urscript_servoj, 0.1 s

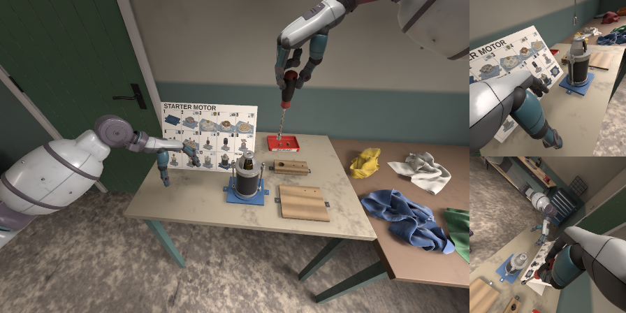R joints 122 44 -74 95 118 -80 -43, 690 -99 438, 10 1 -99, -12 99 -1, 11, tips 21 37 153, 24 79 154, 9 56 79. L joints 49 56 -22 116 80 -70 5, 618 244 126, -18 -25 -95, -81 58 0, 111, tips 21 8 153, 34 -123 155, 9 -124 154. Torso joints 466. Base. Camera 206 7 610, 73 7 -69, 9 -100 0
servoj([2.1207, 0.7724, -1.2869, 1.6665, 2.0651, -1.3899, -0.7586]) # right
rq_move(232) # right
set_thumb([0.021, 0.037, 0.153]) # right
set_index([0.024, 0.079, 0.154]) # right
set_middle([0.009, 0.056, 0.079]) # right
servoj([0.8576, 0.9815, -0.3895, 2.0160, 1.3892, -1.2289, 0.0948]) # left
rq_move(18) # left
set_thumb([0.021, 0.008, 0.153]) # left
set_index([0.034, -0.123, 0.155]) # left
set_middle([0.009, -0.124, 0.154]) # left
set_torso([0.466])
set_base([0.000, 0.000, 0.0000])

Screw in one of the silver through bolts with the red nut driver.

servoj([2.1082, 0.7112, -1.2723, 1.6431, 2.1037, -1.4206, -0.8100]) # right
rq_move(255) # right
set_thumb([0.029, 0.079, 0.135]) # right
set_index([0.031, 0.038, 0.135]) # right
servoj([0.8571, 0.9820, -0.3885, 2.0148, 1.3911, -1.2282, 0.0929]) # left
rq_move(17) # left
set_thumb([0.021, 0.007, 0.153]) # left
set_index([0.033, -0.124, 0.155]) # left
set_base([0.000, 0.000, -0.0001])
